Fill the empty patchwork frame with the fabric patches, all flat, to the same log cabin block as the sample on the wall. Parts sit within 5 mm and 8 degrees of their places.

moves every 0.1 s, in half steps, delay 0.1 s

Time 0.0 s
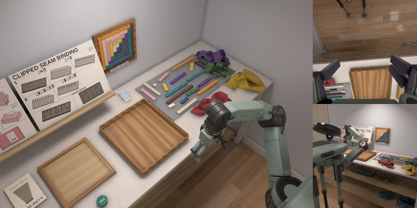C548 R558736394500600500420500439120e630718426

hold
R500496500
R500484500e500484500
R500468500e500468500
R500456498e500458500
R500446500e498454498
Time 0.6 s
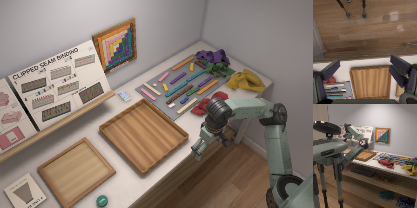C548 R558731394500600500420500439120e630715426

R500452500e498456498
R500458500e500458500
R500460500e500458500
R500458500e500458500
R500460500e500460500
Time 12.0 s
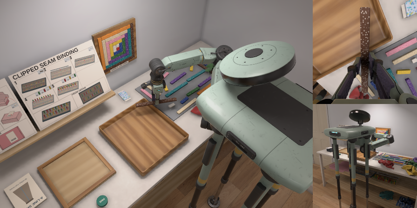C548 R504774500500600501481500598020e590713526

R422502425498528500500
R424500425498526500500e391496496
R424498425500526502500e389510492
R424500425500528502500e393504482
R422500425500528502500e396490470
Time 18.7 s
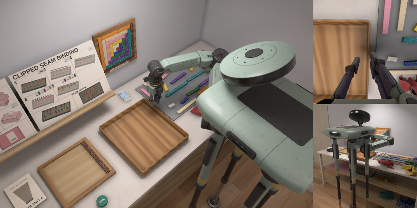C548 R506776502499600500574501568029e593721528

R576500577
R578500577
R578500579
R578500579
R578500579
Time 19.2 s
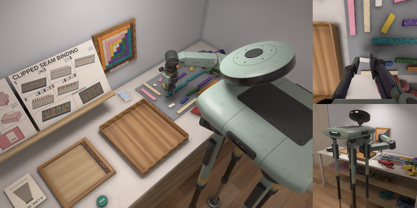C548 R527776524499600500574501568029e617727520

R578502579
R578502579e543500468
R578500577
R576498577
R580500580
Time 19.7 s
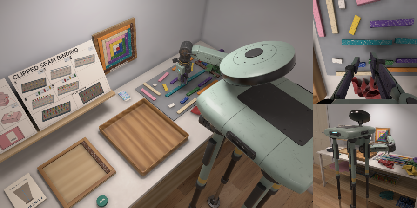C548 R548776545499600500574501568029e631729512

R578500579
R578500579
R576500577
R578502579
R578500579
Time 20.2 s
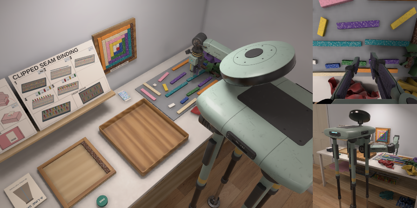C548 R569776566499600499574501568029e636731508

R576502577
R576506577
R574520577
R567538571502498498500
R557548561
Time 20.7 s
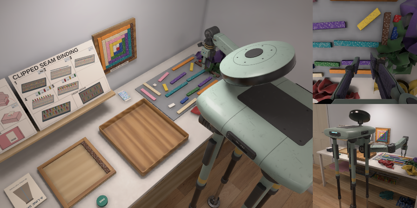C548 R590778587499600499574501568029e633732510

R541548547
R525536530
R511520517
R503508507
R500504502
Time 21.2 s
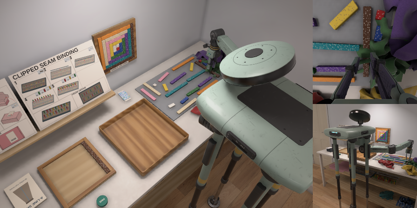C548 R601788598500600500573500568029e630737513

hold
hold
hold
R500518502
R502536502500502500500
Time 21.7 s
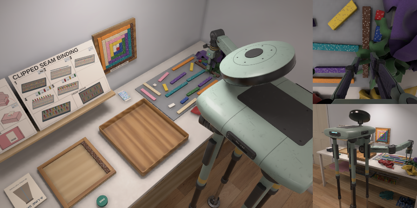C548 R601789599500600500573500568029e630737513

R502536502
R502522502
R500510500
R500504500
hold
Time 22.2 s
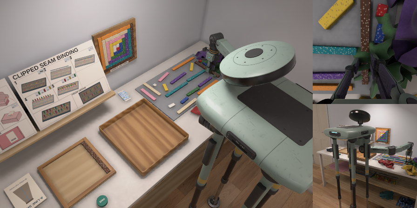C548 R601795599500600500574500568029e630740513

R500500500500500500482
R500500500
hold
hold
hold
hold
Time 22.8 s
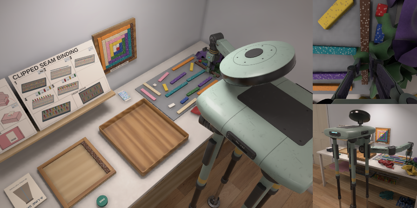C548 R601795599500600500574500568021e630740513

hold
hold
R500480500
R498458498500498500500
R487444485500494500500
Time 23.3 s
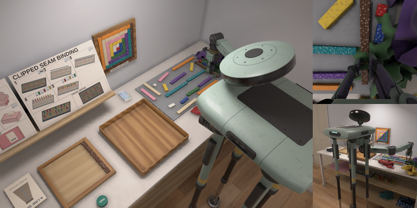C548 R601794599500600500574500568020e630739513

R474440470500492500500
R459436453500488500500e515476487
R447434440498484500500
R437450428498482502500
R431470420498482502500e520462473
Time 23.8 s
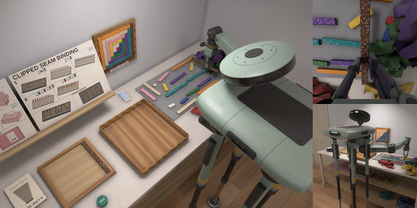C548 R593778590501600501567499574020e633732510

R426490415498482502500e515464479
R424498413498482502500
R424500415498482502500
R424500415498482502500
R422500412498482502500
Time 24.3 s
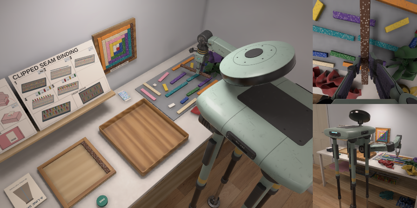C548 R573774567500600501554499584020e637726505

R424502413498482502500
R422500412498482500500
R424500415498482500500
R424500413498482502500
R424500413500482502500
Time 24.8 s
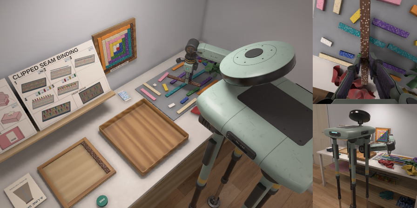C548 R553774544501600500539499592020e634724507

R426500415500482502500
R424500413498482502500
R424500413498482502500
R424500413498482500500
R424500411498482500500
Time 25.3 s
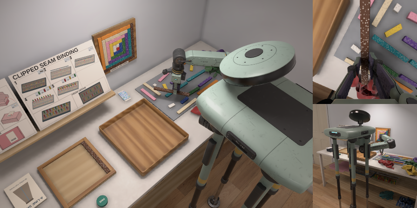C548 R533774521500600501523499597020e623720515

R424500413500482502500e415506546
R426500413500482502500e407510544
R426502411498482502500
R424500411498482502500
R428500414500482502500
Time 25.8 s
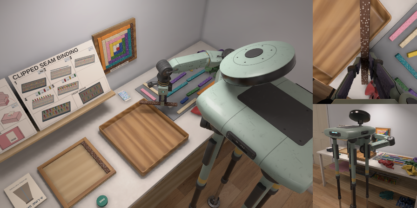C548 R513774497500600500506500600020e598717525

R428500414500482502500
R426500411500482500500
R426498411498482500500e375490495
R430500412498482502500e378506489
R430500414500482502500e382506480
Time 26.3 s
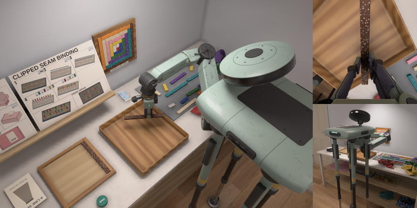C548 R493774473501600501489500599020e565712527

R428500412500482502500
R429500410500482502500e386500458
R428498412500482502500e384528458
R428500412500482502500e388532450
R427500409498482502500e396520440
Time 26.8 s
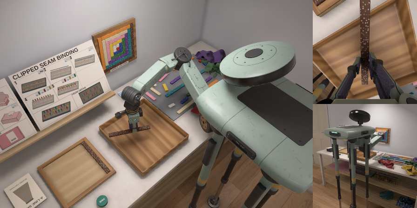C548 R475774449501600501473500596020e533714517

R429500410500484502500
R430500412500484502500
R430500412500482502500
R430500412500482502500
R429500410500482502500
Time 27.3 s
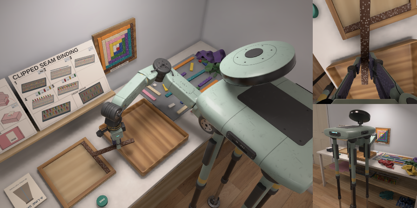C548 R456774425501600500458500591020e508717498

R429500410500482502500
R428506412499482504500
R430514412499482504500
R435534419500482502500
R441552429500482502500e469530414
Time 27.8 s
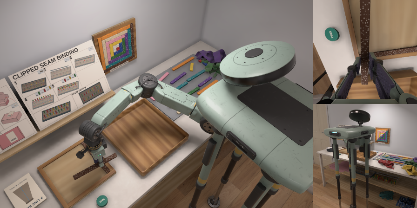C548 R437775400501600500443500582020e492720471

R454560446499484504500e479526434
R466550465499488504500e487526456
R479530481498492502500
R489516492498496502500
R496506499
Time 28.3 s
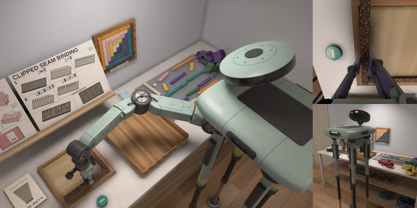C548 R427788386501600500433500574020e486727454

hold
hold
hold
R500506500
R500514500
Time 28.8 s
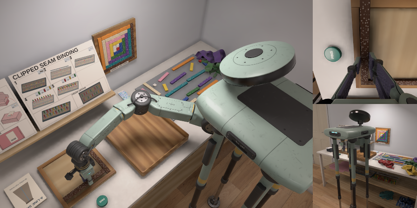C548 R426789386500600500432500574020e486728454

R502518500
R502514500
R505508503
R507504506
R505504505
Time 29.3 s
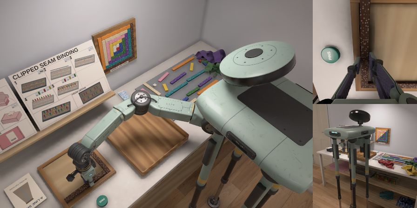C548 R427792386500600500432500574020e486729455

R502506500
R502508498
R503508496
R503504496
hold
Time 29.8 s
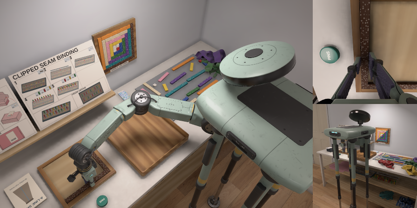C548 R428794386500600500432500574020e486730456

hold
R502500498500500500510
R502500498500500500508
hold
hold
R498492502
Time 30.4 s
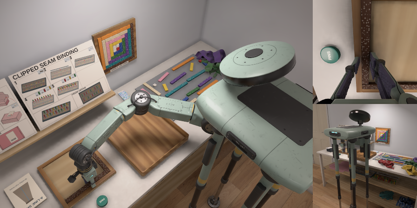C548 R428794386500600500432500573029e486730456

R498476502
R506462509
R518452524
R532446545
R542442562
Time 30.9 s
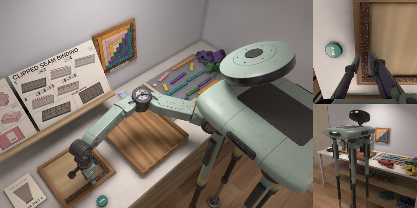C548 R430786389500600500432500574029e487726459

R553450578
R560468588
R563486593
R563496593
R563500593
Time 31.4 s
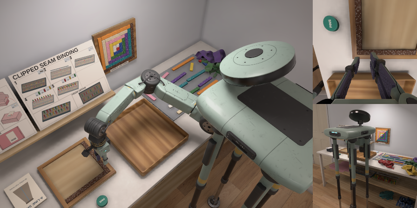C548 R444776409499600500432499574029e497718482

R565502593
R565502593
R564500595
R563500593
R563500593
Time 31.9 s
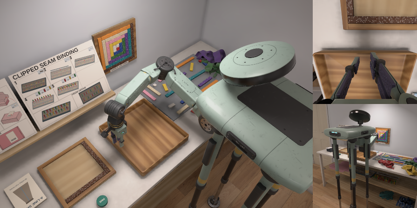C548 R461776434499600500432499574029e516716506

R563500593
R563500591
R563502593
R564502595
R563500593e603522537
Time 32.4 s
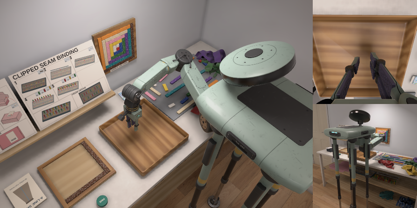C548 R477776459499600500432499574029e542718523

R563500593
R563502593
R563500593
R563500593
R563500591
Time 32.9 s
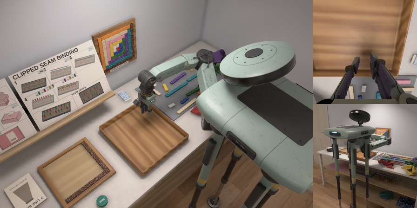C548 R495776484499600500432500574029e572724531

R563500591
R564500595
R563500593e590500478
R563500593e586484471
R561500590e573494472
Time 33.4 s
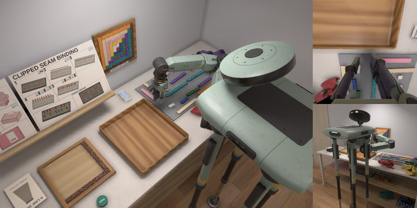C548 R512776509499600500432500574029e599729528

R563500593
R563502593
R563506593
R560520586
R558540583
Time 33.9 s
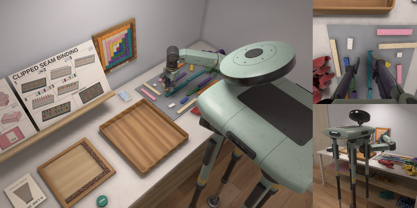C548 R528776533499600499432500574029e617731521

R547548569
R534548554
R520536533
R511520517
R505508507
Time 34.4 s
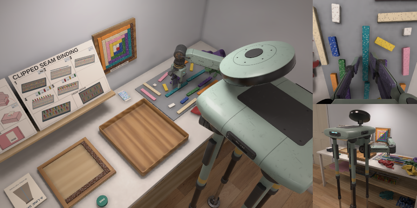C548 R540787550500600499432500574029e624738518

hold
hold
hold
hold
R500520500
R500536500
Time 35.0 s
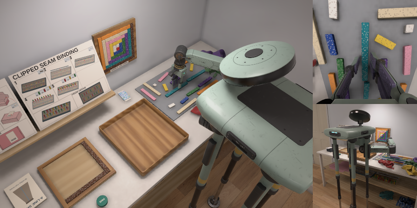C548 R540788551500600500432500574029e624738518

R500534500
R500524500
R500512500
hold
hold
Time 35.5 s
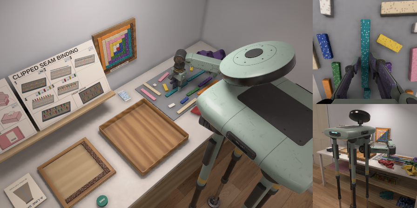C548 R540795551500600500432500574029e624742518

R500500500500502500482
hold
R500500500500500500500
hold
hold
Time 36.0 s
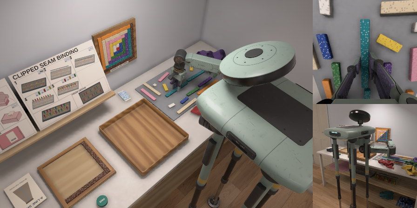C548 R540796551500600500433500574021e624742518

hold
hold
hold
hold
hold
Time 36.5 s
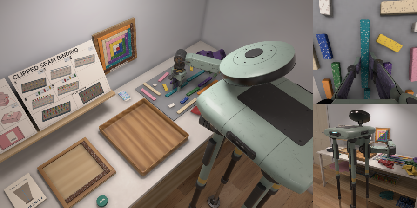C548 R540796551500600500433500574020e624742518

R500478500
R498458498
R488446487500506500500
R475444472500514500500
R460438457500520500500
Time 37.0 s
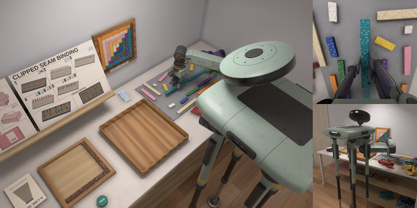C548 R539786549500600500435500576020e624738518

R450438445498522500500
R440452435498524500500
R433470427500526500500
R428486422500526500500
R428496422498524502500
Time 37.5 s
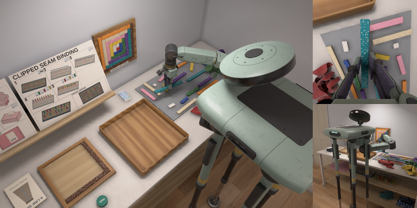C548 R523774532500600501454499589020e614727522

R428500422498524502500
R427500420500526500500e426482522
R430500422500526500500
R428500422500524502500
R428500422500524502500
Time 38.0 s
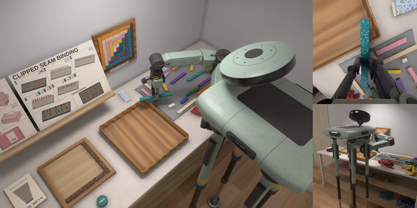C548 R504774511501600501476500597020e594721527

R429500420498526502500
R428500422498526502500
R427500420500526502500
R429500420500526500500
R428498422500526500500e398500487
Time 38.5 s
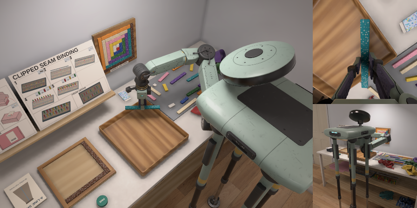C548 R485774489500600500499500600020e569714527

R428500422500526502500e395520486
R427502420500524502500e399510477
R427500420500524502500e401492463
R427498420500526502500e407488456
R428500422500526502500
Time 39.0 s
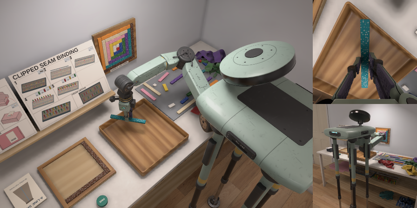C548 R465774468501600500523500597020e541713521

R428500422500526502500
R427498420500526502500e409522447
R428498422500524502500e412530443
R429502420500524502500e420516434
R427502420500526502500e426504425
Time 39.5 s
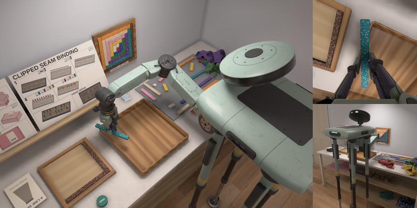C548 R446774446501600500545500589020e517715506

R428508422500526502500
R430518424500526502500
R435538429500526502500
R442554437502524502500
R454556454502520502500
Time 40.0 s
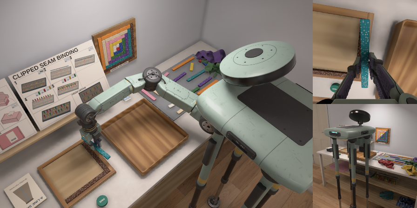C548 R428780426501600500565499576020e498719485

R468548467500518502500
R483530484500512502500
R491514494500506502500
hold
hold
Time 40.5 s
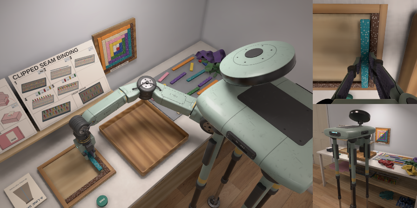C548 R421789419500600500574500568020e492724475

R500500500
R500500500
R500502500
R500508500
R500514500
R502516500
R502514500
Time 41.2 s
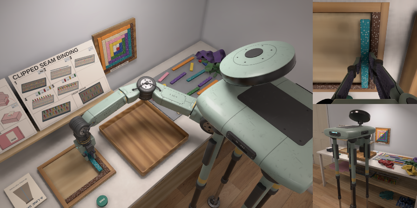C548 R421791419500600500574500568020e492725475

R506508501
R510504500
hold
hold
hold
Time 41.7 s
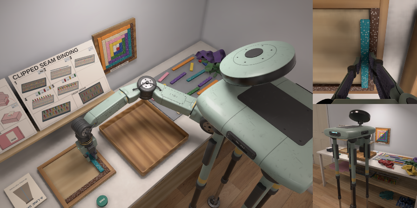C548 R423792419500600500574500568020e492726477

R500500500500500500510
R500500500500500500508
hold
hold
R500498500
